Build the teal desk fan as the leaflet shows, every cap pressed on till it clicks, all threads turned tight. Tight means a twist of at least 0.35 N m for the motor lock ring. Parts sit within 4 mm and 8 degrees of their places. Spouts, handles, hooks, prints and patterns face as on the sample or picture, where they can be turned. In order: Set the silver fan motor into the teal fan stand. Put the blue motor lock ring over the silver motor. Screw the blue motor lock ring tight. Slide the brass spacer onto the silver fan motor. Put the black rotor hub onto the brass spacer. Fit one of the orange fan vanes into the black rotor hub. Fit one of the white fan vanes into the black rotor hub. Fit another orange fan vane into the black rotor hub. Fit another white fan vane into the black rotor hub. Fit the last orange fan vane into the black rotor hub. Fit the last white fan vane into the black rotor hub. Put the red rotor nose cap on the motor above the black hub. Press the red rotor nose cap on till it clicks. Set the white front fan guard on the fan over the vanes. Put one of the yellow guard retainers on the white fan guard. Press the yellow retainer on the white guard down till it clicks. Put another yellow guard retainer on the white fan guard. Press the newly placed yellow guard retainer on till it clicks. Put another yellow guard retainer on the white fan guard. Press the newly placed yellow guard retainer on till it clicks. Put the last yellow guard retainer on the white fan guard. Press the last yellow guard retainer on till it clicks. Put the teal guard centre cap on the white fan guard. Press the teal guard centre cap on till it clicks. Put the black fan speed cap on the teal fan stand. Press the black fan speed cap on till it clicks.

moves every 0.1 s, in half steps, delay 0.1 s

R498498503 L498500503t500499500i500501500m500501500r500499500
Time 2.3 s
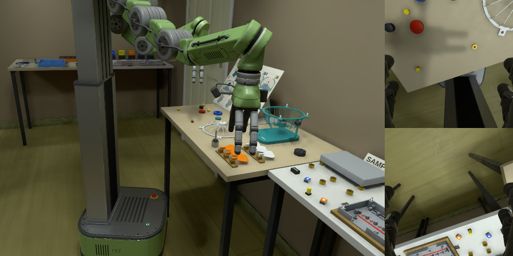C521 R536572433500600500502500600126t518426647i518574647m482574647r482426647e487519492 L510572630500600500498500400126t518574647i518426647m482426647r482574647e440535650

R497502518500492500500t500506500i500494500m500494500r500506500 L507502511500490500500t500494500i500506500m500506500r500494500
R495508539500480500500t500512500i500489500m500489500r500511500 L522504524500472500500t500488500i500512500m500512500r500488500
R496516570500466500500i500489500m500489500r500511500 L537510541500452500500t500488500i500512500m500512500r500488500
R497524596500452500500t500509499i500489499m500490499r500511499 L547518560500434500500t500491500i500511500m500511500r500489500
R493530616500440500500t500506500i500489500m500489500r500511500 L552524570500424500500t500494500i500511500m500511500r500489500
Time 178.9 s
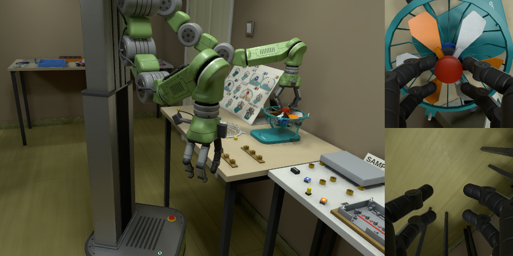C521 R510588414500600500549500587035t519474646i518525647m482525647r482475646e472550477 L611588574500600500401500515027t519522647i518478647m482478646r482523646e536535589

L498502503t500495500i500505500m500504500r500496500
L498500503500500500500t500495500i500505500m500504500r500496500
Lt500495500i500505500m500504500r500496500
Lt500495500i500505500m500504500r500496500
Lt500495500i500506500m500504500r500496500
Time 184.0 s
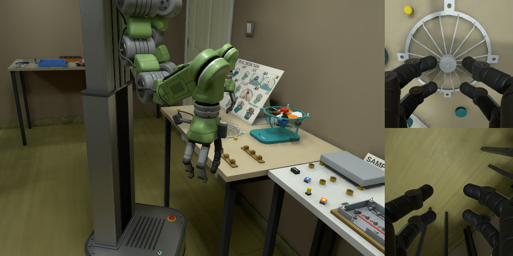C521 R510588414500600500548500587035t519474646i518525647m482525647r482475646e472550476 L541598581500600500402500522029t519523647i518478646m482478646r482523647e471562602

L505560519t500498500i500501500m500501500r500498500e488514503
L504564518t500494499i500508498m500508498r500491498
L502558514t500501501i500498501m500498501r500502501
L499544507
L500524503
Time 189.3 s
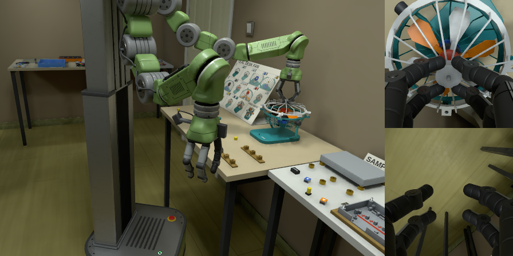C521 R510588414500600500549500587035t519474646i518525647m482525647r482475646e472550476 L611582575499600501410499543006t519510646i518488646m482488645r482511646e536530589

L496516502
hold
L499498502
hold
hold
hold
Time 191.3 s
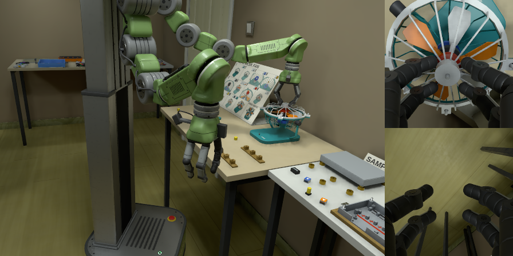C521 R510588414500600500549500587035t519474646i518525647m482525647r482475646e472550476 L611583574499600500410499543028t518521646i518478646m482478646r482521647e536530589

L498476503
L498484503i500501500
hold
L498498503499500502500
hold
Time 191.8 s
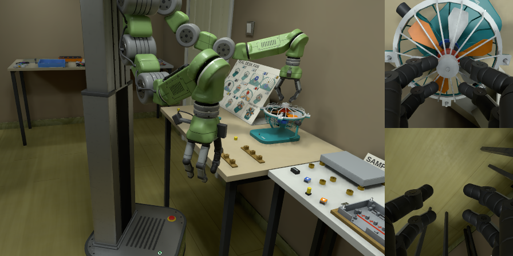C521 R510588414500600500549500587035t519474646i518525647m482525647r482475646e472550476 L611579575499600501410499543025t518520646i518479647m482479646r482521646e537529589

hold
L476484494502500497500i500502500m500501500r500499500
L454472487505502496500i500501500
L423480476509504495500
L399500467512504494500
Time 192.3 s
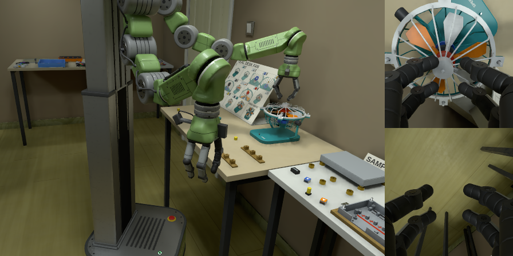C521 R511588414500600500549500587035t519474646i518525647m482525647r482475646e472550476 L606575573501600502410500543024t518520646i518480647m482480646r482520646e529533588

L383520462515504494500
L379532460516506492500
L382546459518506493500
L388558461518504493500
L394570464516504492500
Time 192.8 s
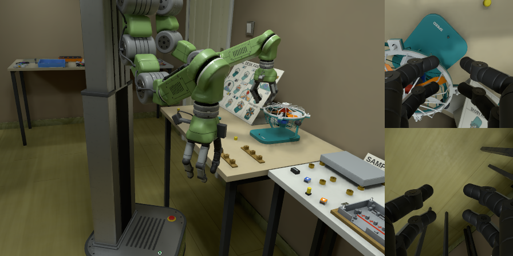C521 R510588414500600500549500587035t519474646i518525647m482525647r482475646e472550476 L574584562510598517412500548024t518520646i518480647m482480646r482520646e503548585

L402580467516506492500
L414590471516506492500
L430596476515506491500
L451586485511504493500
L472564494508504496500
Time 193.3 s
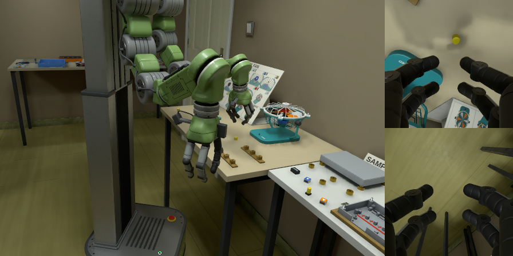C521 R510588414500600500548500587035t519474646i518525647m482525647r482475646e472550476 L555605555518594529414500552024t518520646i518480647m482480646r482520646e487560587

L487534500504502498500
L494512501
L499500502498500499500
hold
hold
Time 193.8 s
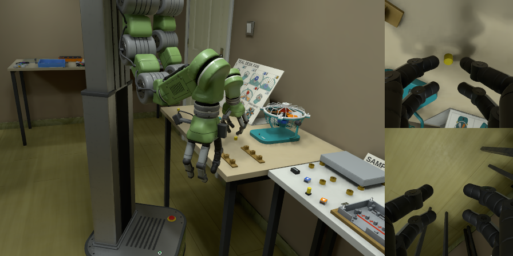C521 R510588414500600500548500587035t519474646i518525647m482525647r482475646e472550476 L553612554520593532415500553024t518520646i518480647m482480646r482520646e485561588

L510514520t500498500i500501500m500501500r500499500
L520530536t500496499i500507498m500505499r500495499
L519540537t500499500i500501500m500501500r500499500
L515538527
L506524515
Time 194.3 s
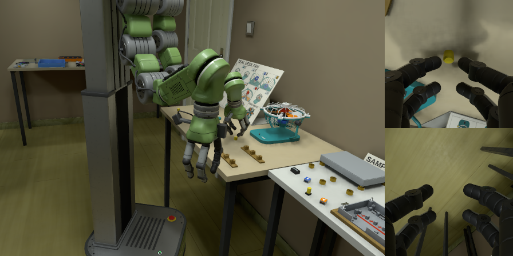C521 R510588414500600500549500587035t519474646i518525647m482525647r482475646e472550476 L556618560519593532415500553018t518518646i518484646m482483646r482517646e485563590

hold
hold
hold
L499500502t500498500i500503500m500502500r500498500
L500502503t500496500i500505500m500504500r500496500
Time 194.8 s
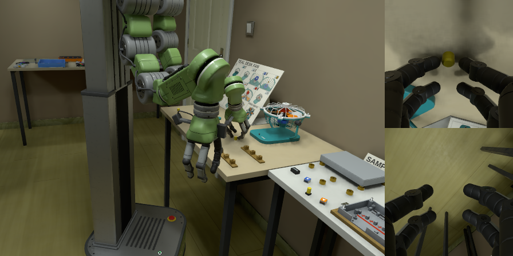C521 R510588414500600500549500587035t519474646i518525647m482525647r482475646e472550476 L557620561520593532415500553021t518519646i518482647m482482646r482518646e485563590

L500502503t500496500i500505500
Lt500496500i500505500m500504500r500496500
Lt500496500i500506500m500504500r500496500
Lt500501500i500501499m500504500r500496500
Lt500501500i500500499m500504500r500496500
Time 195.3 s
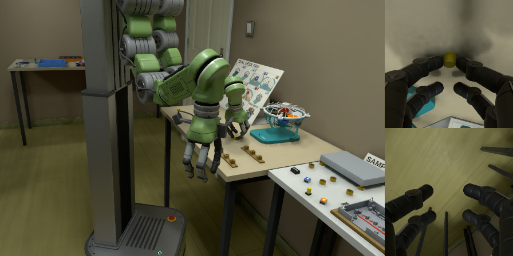C521 R510588414500600500549500587035t519474646i518525647m482525647r482475646e472550476 L557620561520593532415500553013t518515647i518486648m482488646r482512646e485563590

Lm500504500r500496500
L497494500m500504500r500496500
L497486498500502500500m500504500r500496500
L499472494500508500500m500505500r500496500
L508454493501516498500t500498500i500502500m500501500r500499500
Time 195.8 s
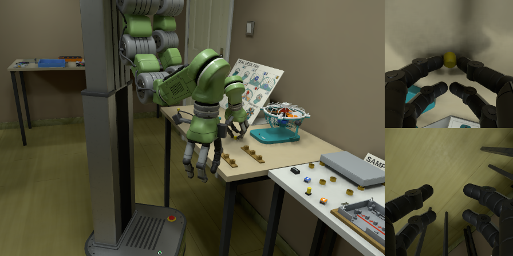C521 R510588414500600500549500587035t519474646i518525647m482525647r482475646e472550476 L557619560520593531416500554015t518516647i518486647m482492646r482508646e485563590

L526428490500528500500t500493497i500510496m500508496r500492496
L544408489500538500500t500487495i500517493m500515492r500485492
L564398489500546500500t500485494i500520491m500518490r500481490
L575402492500548500500
L586410496500548500500
